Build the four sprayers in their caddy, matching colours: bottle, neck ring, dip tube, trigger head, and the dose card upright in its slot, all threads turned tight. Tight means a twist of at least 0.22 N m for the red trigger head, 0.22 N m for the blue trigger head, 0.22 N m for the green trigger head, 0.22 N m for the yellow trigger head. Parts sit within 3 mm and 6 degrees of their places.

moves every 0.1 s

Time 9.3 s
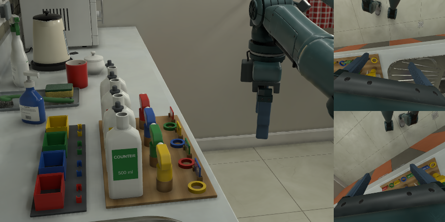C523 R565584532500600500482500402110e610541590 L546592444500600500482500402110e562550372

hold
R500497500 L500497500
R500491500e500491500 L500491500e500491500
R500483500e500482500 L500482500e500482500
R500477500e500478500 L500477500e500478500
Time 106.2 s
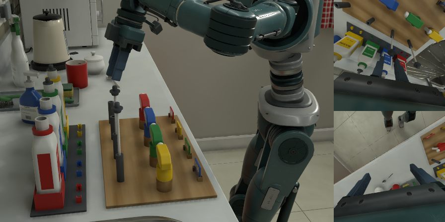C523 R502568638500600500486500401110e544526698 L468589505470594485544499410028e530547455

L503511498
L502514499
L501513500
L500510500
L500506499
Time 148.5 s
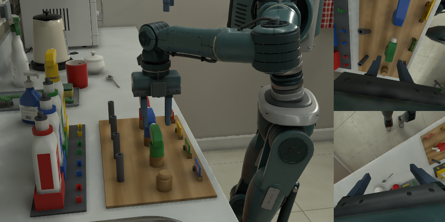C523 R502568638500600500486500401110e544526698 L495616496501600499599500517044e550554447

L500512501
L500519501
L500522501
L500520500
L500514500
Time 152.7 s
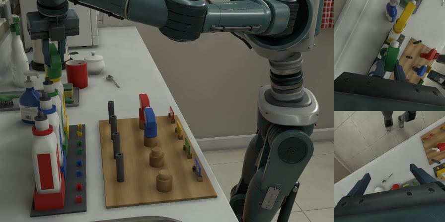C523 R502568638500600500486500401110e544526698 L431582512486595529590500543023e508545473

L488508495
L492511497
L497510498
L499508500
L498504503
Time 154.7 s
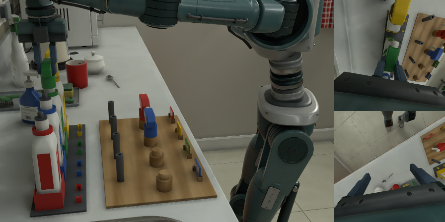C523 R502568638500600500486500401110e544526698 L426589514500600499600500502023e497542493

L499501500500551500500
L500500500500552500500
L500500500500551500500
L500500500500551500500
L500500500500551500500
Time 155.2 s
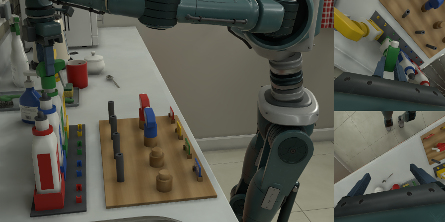C523 R502568638500600500486500401110e544526698 L426589514501600499556499417023e497543493

L500500500500552500500
L499500500500549500500
L499500500500538501500
L500500500500525501527
L500500500500513501500
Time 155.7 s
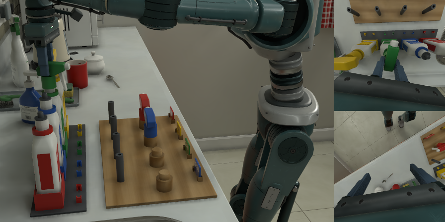C523 R502568638500600500486500401110e544526698 L426589514501600499489499401031e496543493

hold
hold
L499500500500500500500
hold
L500501500
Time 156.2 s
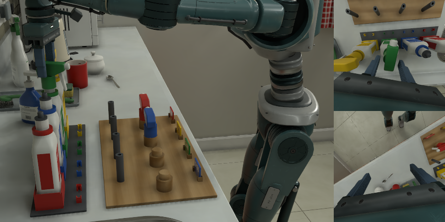C523 R502568638500600500486500401110e544526698 L426589514501600499487499401050e496543493

hold
hold
hold
L500488500500493500500
L500478500500484500500
L500479501500467500500
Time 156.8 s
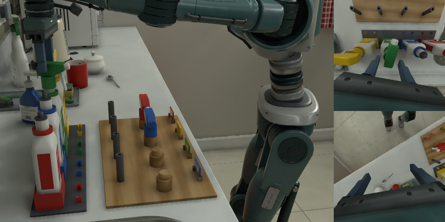C523 R502568638500600500486500401110e544526698 L426584514500600499499499400050e496541494

L500486500500451500500
L500492500500444500500
L500498500501444500500
L500500500501443500500e501496499
L500501500500444500500
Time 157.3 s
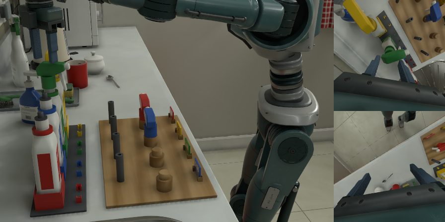C523 R502568638500600500486500401110e544526698 L426580514500600499585499448050e497538495

L500500500500444500500
L500500500500443500500
L500500500500444500500
L500500500500444500500
L500500500500443500500
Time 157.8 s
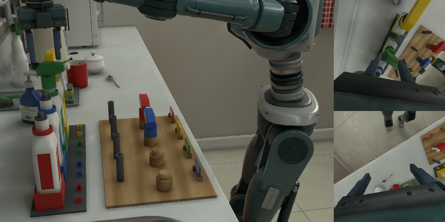C523 R502568638500600500486500401110e544526698 L426580514500600499586500550050e497538495

L500500500500443500500
L500500500500443500500
L500500500500442500500
L500500500500443500500
L500500500500443500500
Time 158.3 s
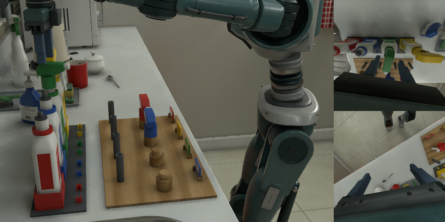C523 R502568638500600500486500401110e544526698 L426580514500600499494501600050e497538495

L500500500500444500500
L500500500500444500500
L500500500500443500500
L500500500500443500500
L500500500500444500500
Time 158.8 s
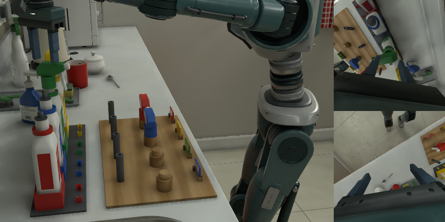C523 R502568638500600500486500401110e544526698 L426580514500600499409501541050e497538495

L500500500500443500500
L500500500500443500500e502496500
L500500500500444500500
L500500500500443500500
L500501500501446500500
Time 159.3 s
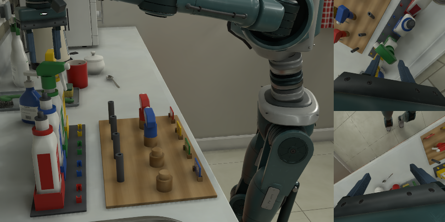C523 R502568638500600500486500401110e544526698 L426581514500600498421499438050e497537495

L500509500501467500500
L501517499500489500500
L500520500
L500517500500500500460
L500509500500500500460
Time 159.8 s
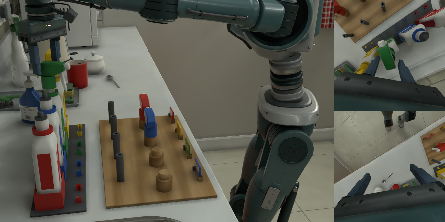C523 R502568638500600500486500401110e544526698 L426588514500600499443499418047e497540493

L500503500500500500460
L500501500500500500461
hold
hold
hold
hold
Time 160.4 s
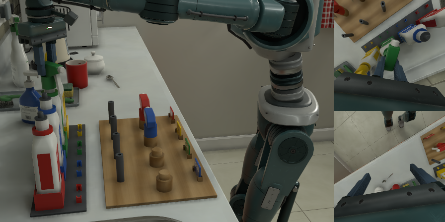C523 R502568638500600500486500401110e544526698 L426589514500600499443499418023e497540493

L500500500500525500500
L500500500500549500500
L500501499500555500500
L500501499500556500500
L500501500499556500500
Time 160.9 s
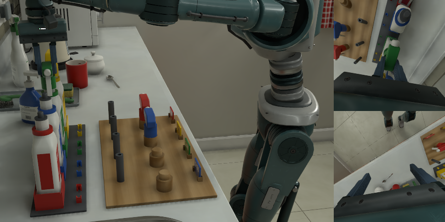C523 R502568638500600500486500401110e544526698 L426589514501600499401500484023e497541493

L499501500499557501500
L499501499500557501500
L499501499500556501500
L499501500499556501500
L499501500499556501500
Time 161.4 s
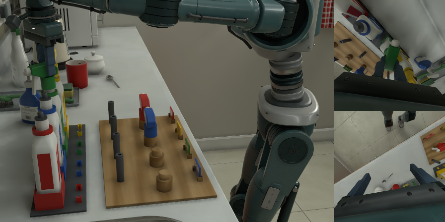C523 R502568638500600500486500401110e544526698 L426589514501600499439501579023e497542492

L499501500500557501500
L499501499500557501500
L499501500500557501500
L499501500500556501500
L499501500500556501500
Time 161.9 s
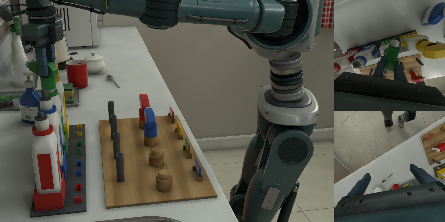C523 R502568638500600500486500401110e544526698 L426589514501600499542501591023e497543492

L499501501500557501500e499497500
L499501501500557501500
L499501501501556500500
L499501500501556500500
L499501501501556500500
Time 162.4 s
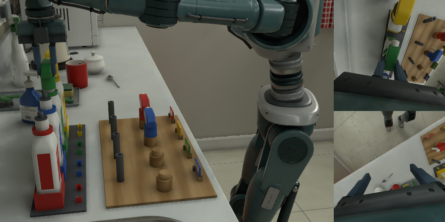C523 R502568638500600500486500401110e544526698 L426589514501600499600499505023e497542493

L500501501501556500500
L500501501501557500500
L500501500501556500500
L500501500501556500500
L500501501500557500500
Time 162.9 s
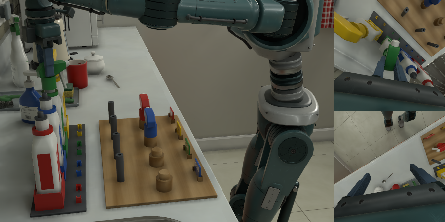C523 R502568638500600500486500401110e544526698 L426590514500600499551499414023e497543493

L500501501500554500500
L500501500500541500500
L500501500500526500527
L500500499500513500500
hold
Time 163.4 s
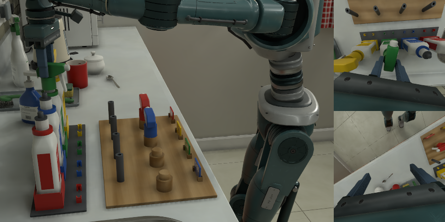C523 R502568638500600500486500401110e544526698 L426590514500600499487499401036e497543493

L500500500
hold
L500500500
hold
hold
L500489500500493500500
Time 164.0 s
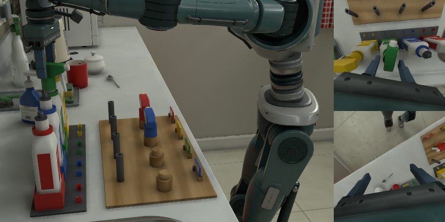C523 R502568638500600500486500401110e544526698 L426589514501600499488499401050e497543493

L500478500500484500500
L500479501500467500500
L500486500500451499500
L500493500500445500500
L500499500500444500500
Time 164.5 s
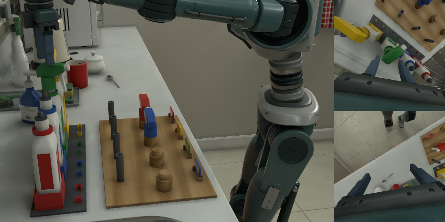C523 R502568638500600500486500401110e544526698 L426581514501600499563499422050e496539495

L500500499500443500500
L500500500500443500500e502497499
L500500501500444500500
L500500500501443500500
L500500500500443500500
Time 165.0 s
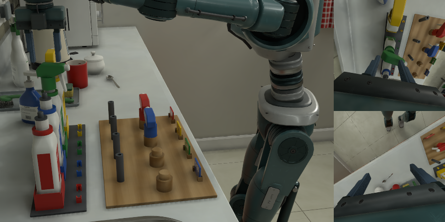C523 R502568638500600500486500401110e544526698 L426581514501600500598500520050e497539495

L500500500500443500500
L500500500500444500500
L500500500500444500500
L500500500500443500500
L500500500500443500500
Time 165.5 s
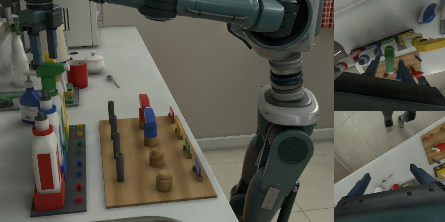C523 R502568638500600500486500401110e544526698 L426581514500600499527501596050e497539494

L500500500500443500500
L500500500500443500500
L500500499500444500500
L500500500500444500500
L500500500500443500500
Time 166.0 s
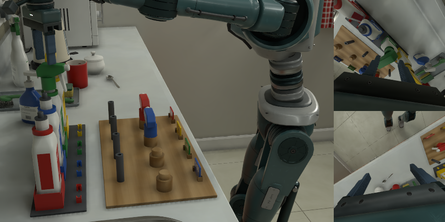C523 R502568638500600500486500401110e544526698 L426581514500600499427501568050e497538494

L500500500500444500500e500495501
L500500500500444500500
L500500500500444500500
L500500500500443500500
L500500500501443500500
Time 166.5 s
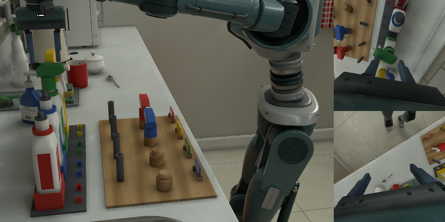C523 R502568638500600500486500401110e544526698 L426581514500600498405499467050e497537494

L500500501501443500500
L500501500500446499500
L500509500500468499500
L500518500500489500500
L500520499
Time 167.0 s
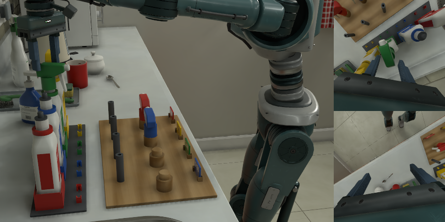C523 R502568638500600500486500401110e544526698 L426586514501600499443499418050e497539494

L501517500500500500460
L500509500500501500460
L500503500500501500460
L500500500500500500460
hold
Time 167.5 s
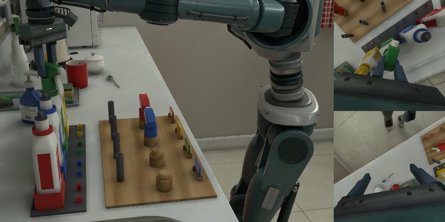C523 R502568638500600500486500401110e544526698 L426590514501600499442499418024e497541493

hold
hold
hold
hold
L500500500500524500505
L500501500500547500500
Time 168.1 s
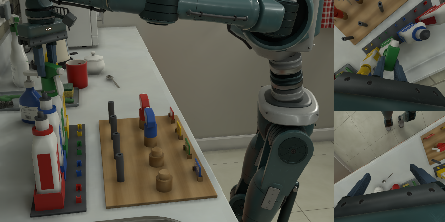C523 R502568638500600500486500401110e544526698 L426590514501600499431499428023e497541493

L500501500500554500500
L500501500500555500500
L500501500500555500500
L499501499500556500500
L499501499500554501500
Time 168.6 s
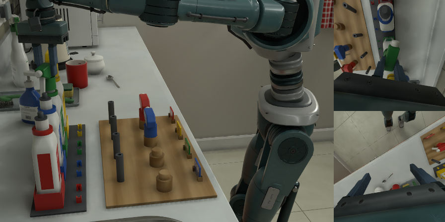C523 R502568638500600500486500401110e544526698 L426590514501600499403501525023e497542493

L499501500500555501500
L499501500500555501500
L499501500500555501500
L499501500500555501500
L499501500500556501500
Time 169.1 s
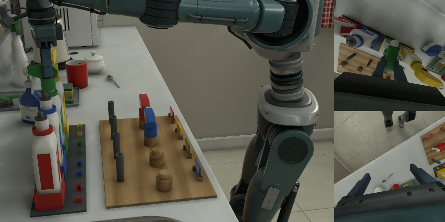C523 R502568638500600500486500401110e544526698 L426590514500600499474501597023e497543492

L499501500500555501500
L499501500500555501500
L499501500500555501500e499498500
L499501500500554501500
L499501501500545501500
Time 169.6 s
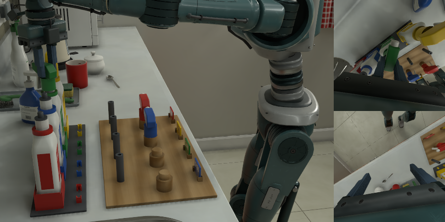C523 R502568638500600500486500401110e544526698 L426590514500600500571500570023e497542492

L500501500500537500500
L500501500500531500500
L500501500500529500500
L500500500500527500500
L499500500500524500500
